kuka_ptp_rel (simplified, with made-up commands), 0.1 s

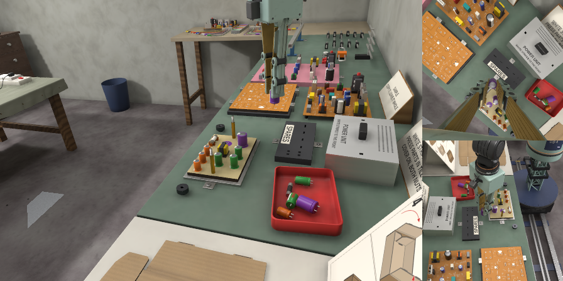R joints 37 51 84 0 44 19, 749 -551 152, 2 -2 -100, -83 -56 0, 23. Torso joints 160. Camera -7 -659 417, 82 32 -48, 32 -94 -9

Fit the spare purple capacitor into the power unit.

PTP_REL {A1 -0.46, A2 -1.41, A3 3.50, A4 0.00, A5 -2.10, A6 0.47}
GRIP(13.4)
